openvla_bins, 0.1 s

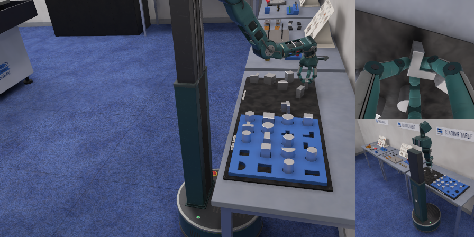R 720 -214 1814, 10 85 51, -51 49 -71, 16, tips 0 -16 152, 14 8 153, -15 8 152. Base. Camera 1708, -10 -85 -51

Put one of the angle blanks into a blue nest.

129 117 119 128 118 121 2 128 128 128 128 128 128 128 128 128 128 128 128
